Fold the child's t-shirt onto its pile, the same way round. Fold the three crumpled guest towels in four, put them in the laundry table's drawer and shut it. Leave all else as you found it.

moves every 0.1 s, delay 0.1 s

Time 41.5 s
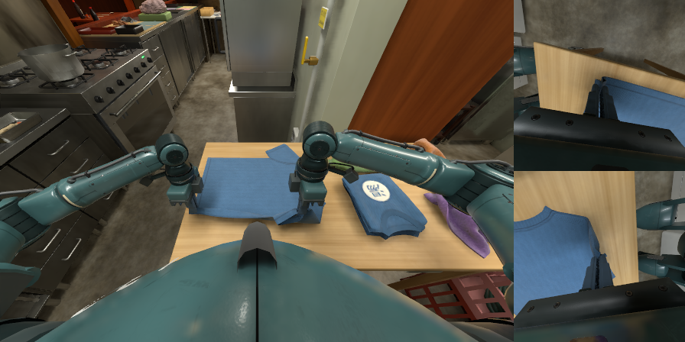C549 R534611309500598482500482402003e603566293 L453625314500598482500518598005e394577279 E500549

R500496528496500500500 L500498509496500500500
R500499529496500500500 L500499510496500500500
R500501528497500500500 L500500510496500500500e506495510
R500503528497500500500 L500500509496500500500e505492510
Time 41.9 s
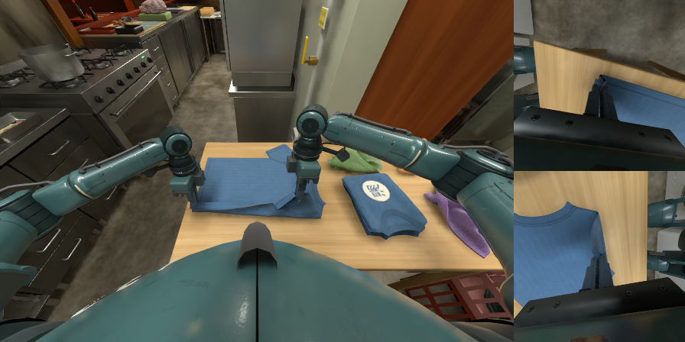C549 R534611321500597476500476403003e598564297 L453624318501597476500524597005e396576283 E500549

R500505527496500500500 L500501509497500500500e505493509
R500507525496500500500 L500502509497500500500
R500509523497500499500 L500503508497500500500
R500510522497500499500 L500503507496500500500
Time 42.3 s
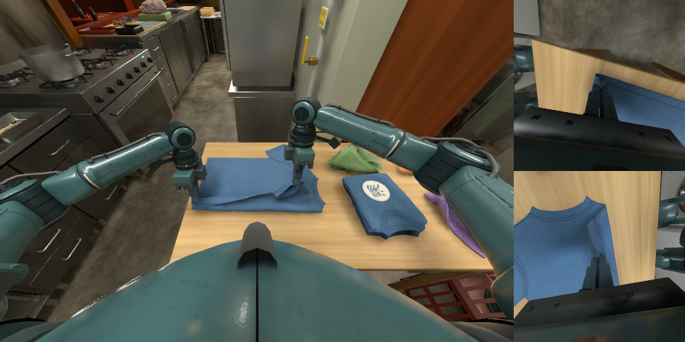C549 R534613333501595470500470405003e591564301 L453625322501596471500529596005e399574286 E500549

R500511520497500500500 L500503507496500501500e507496508
R500512517497500500500 L500503506497500500500e505493508
R500513515497500500500 L500504505497500500500e504495506
R499513513498500500500 L500504504497500500500
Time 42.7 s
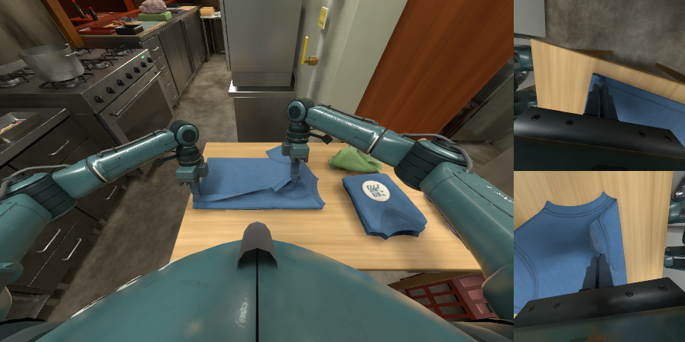C549 R534619341501594465500465406003e583565304 L453626325500594465500535594004e402572289 E500549

R500513510498500500500 L500504504497500500500
R500513508497500500500 L500504503497500500500
R500513506497500500500 L500504502497500500500
R500512504498500500500 L500504502498500500500
